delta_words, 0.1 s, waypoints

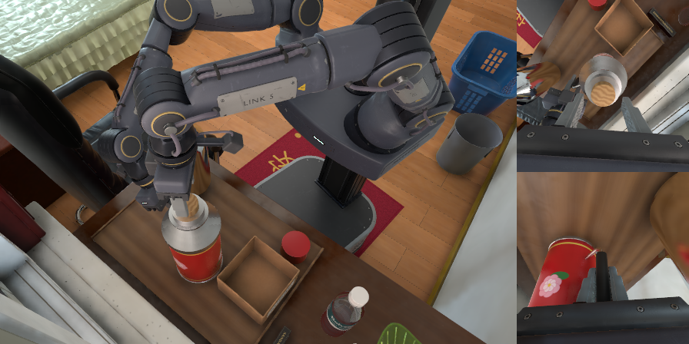R -136 778 421, 50 85 -17, 32 0 95, 17. L -102 560 334, 0 100 0, -4 0 -100, 57. Base. Camera 889, 4 82 57, 100 -5 0

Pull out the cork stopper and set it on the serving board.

R right 0 cw 1 close 10 L down 23 ccw 1 B500500500
